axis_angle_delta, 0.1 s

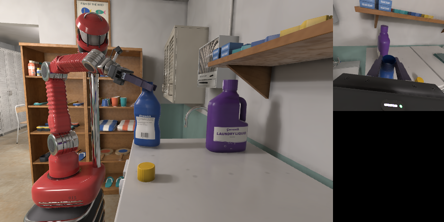R 334 489 1349, 29 88 -38, 95 -31 0, 44. Camera 1076 467 1360, -98 11 -14, 11 99 3

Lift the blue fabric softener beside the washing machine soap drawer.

position: 0.0 0.0 -0.7; rotation: 0.00 0.26 0.97 0.1; gripper: 3.4
